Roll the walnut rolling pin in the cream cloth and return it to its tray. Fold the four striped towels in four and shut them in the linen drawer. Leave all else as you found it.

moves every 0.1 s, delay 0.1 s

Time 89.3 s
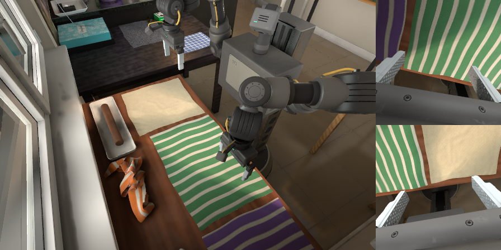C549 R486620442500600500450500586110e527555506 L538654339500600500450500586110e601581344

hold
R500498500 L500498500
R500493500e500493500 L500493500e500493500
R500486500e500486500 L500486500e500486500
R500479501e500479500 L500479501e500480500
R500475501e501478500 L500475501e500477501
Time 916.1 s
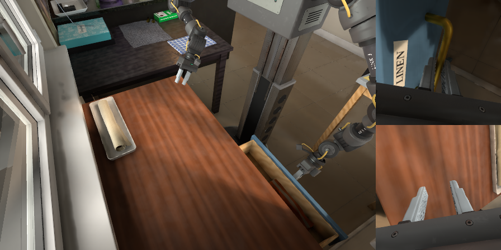C549 R489673474458580457428442461040e489606564 L619725357452584475575554539012e653607357

L484502493
L485502494
L486502494
L488502495
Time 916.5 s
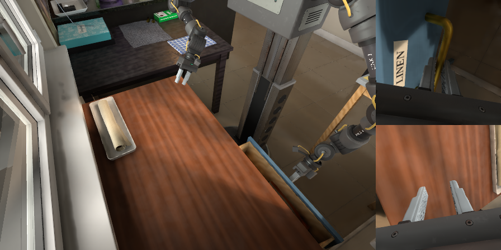C549 R489673474458580457428442461040e489606564 L614725355452584475575554539012e651607355

L490502496
L491502497
L492502497
L493502498
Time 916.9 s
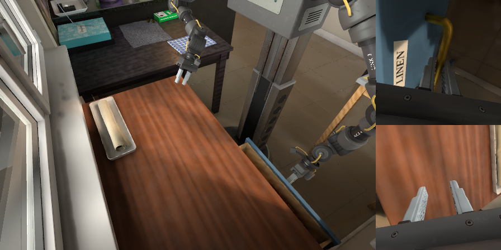C549 R489673474458580457428442461040e489606564 L612725354452584475575554539012e650607354

L494502499
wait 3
L497502500
L495501499
L493501498
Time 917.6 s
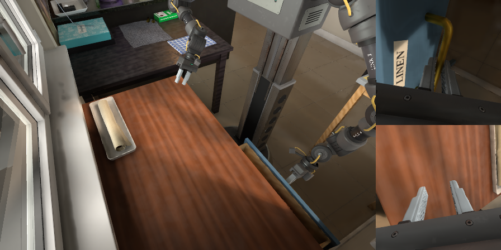C549 R489673474458580457428442461040e489606564 L611725353452584475575554538012e649607353

L491501497
L491500497
L491500497
L491500497
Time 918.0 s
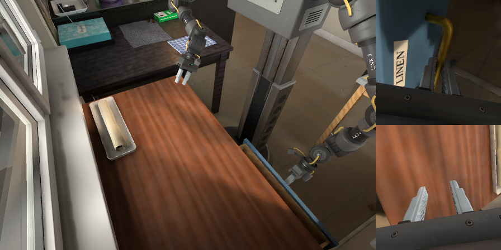C549 R489673474458580457428442461040e489606564 L609725352452584475575554539012e648607353

L491500497
L491500497
L491500497
L491500497
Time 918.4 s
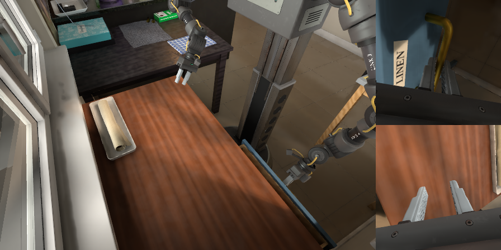C549 R489673474458580457428442461040e489606564 L607725351452584475575554539012e647606352

L491500497
L491500497
L491500497
L491500497
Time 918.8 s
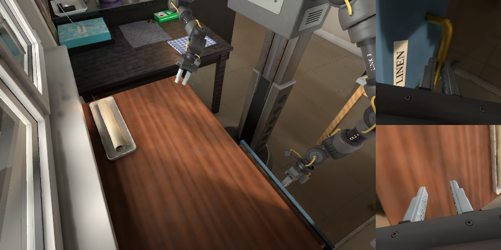C549 R489673474458580457428442461040e489606564 L604725350452584475575554539012e646606351

L491500497
L491500497
L491500497
L491500497
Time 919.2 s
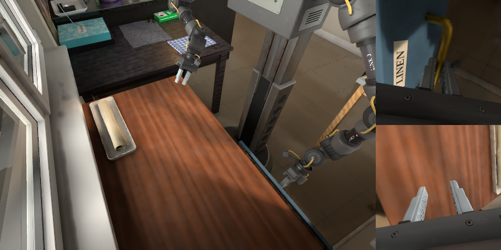C549 R489673474458580457428442461040e489606564 L602725349452584475575554539012e645606351

L491500497
L491500497
L491500497
L491500497e492501497
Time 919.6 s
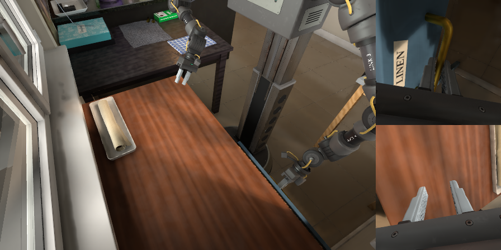C549 R489673474458580457428442461040e489606564 L600725348452584475575554539012e644606350

L491500497e492501497
L490500497
L490500497
L491500497
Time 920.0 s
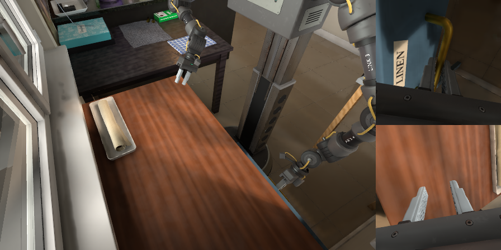C549 R489673474458580457428442461040e489606564 L598725346452584475575554539012e642606349

L491500498
L491500497
L490500497
L491500497
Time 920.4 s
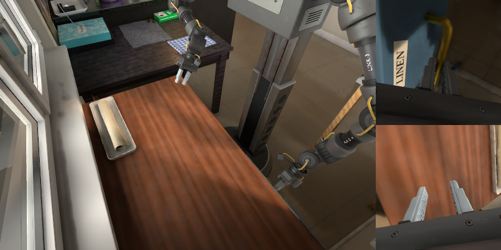C549 R489673474458580457428442461040e489606564 L596725345452584475575554539012e641606349

L491500497
L491500498
L491500498
L492500498
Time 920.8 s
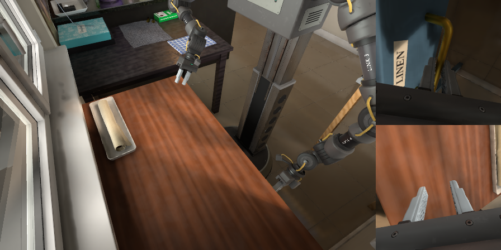C549 R489673474458580457428442461040e489606564 L593725344452584475575554539012e640606348

L492500498
L492500498
L493500499
L493500499
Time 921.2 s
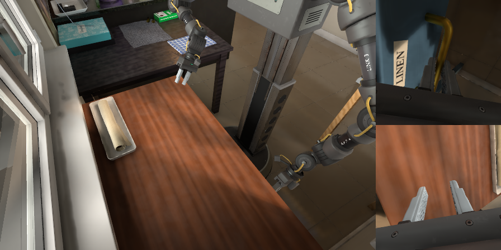C549 R489673474458580457428442461040e489606564 L591725343452584475575554539012e639606348

L493500499
L493500499
L493500499
hold
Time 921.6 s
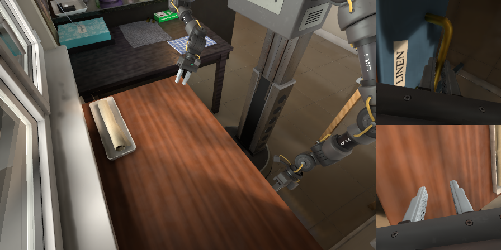C549 R490673474458580457428442461040e489606564 L591725343452584475575554539012e639606348

hold
L499500500500500500500
hold
hold
hold
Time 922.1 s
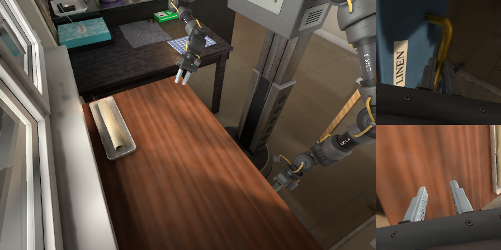C549 R489673474458580457428442461040e489606564 L591725343452584476575554539012e639606348

L500500500
hold
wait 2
L497500499499501501510
L494499499499502501516
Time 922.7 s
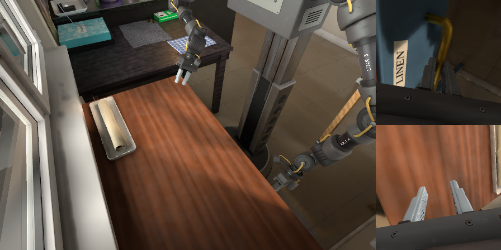C549 R489673474459580457428442461040e489606564 L591725343452584476575554539012e639606348

L494499499499502501500
L497500499499501501515
hold
L501500501
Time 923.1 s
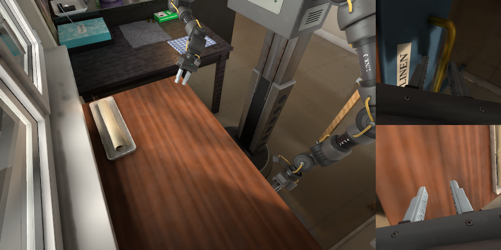C549 R489673474459580457428442461040e489606564 L589725342451583475575555537034e639607348

hold
L501500501
L501498501
L503496501
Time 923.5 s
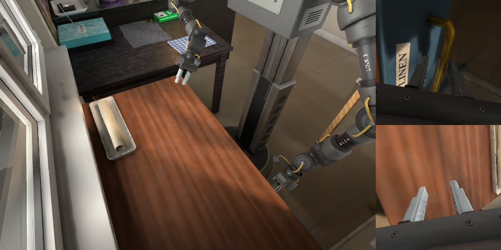C549 R489673474458580457428442461040e489606564 L590725343450583475574556537034e639607348

L505492502
L507488503
L509485504
L510484505
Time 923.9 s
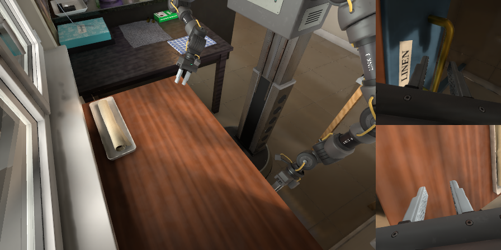C549 R489673474459580457428442461040e489606564 L591723343450583475575556537034e641604347

L510484505
R500500500500500500506 L510483505500500500508
L510482506
R500500500500500500513 L512480505500500500516
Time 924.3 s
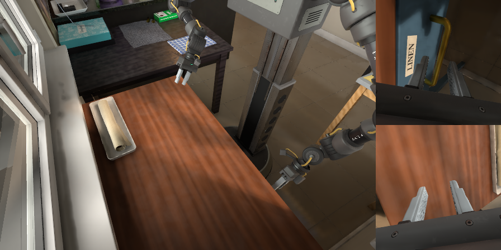C549 R489673474458580457428442461040e489606564 L595715346451583475575555537034e645599344

L514477506
R500500500500500500507 L515475506500500500507
L516472507
R500500500500500500506 L516472507500500500508
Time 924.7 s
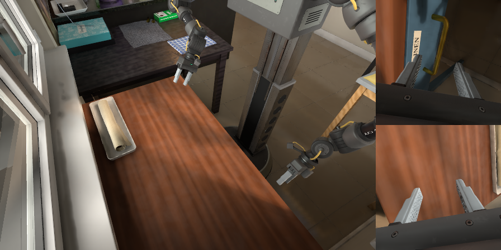C549 R489673474458580457428442461060e489606564 L601706348451583475575555537057e650592341

L516472507
R500500500500500500507 L515473507500500501508
L514477506
R500500500500500500507 L512480505500500501507
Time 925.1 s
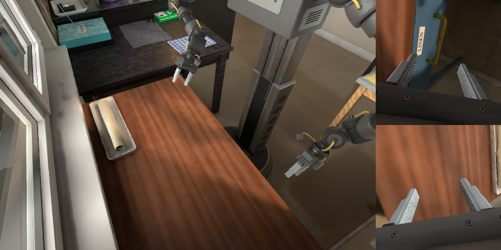C549 R489673474458580457428442461073e489606564 L607695351451584475575555537073e656583339

L509485503500501500500
L505490502
L503496501
L501499501
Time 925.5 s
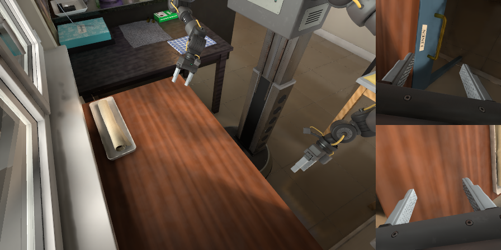C549 R489673474458580457428442461080e489606564 L611688352451583475575555537080e658578337

hold
hold
hold
hold
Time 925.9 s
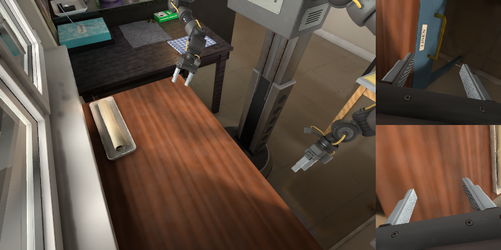C549 R489673473458580457428442461080e489606564 L611688352451583475575555536080e658578337

hold
hold
hold
hold
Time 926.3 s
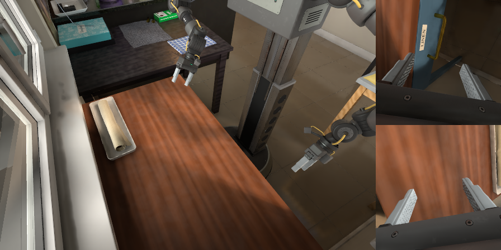C549 R489673473458580457428442461080e489606564 L611688352451583475575555536080e658578337

done
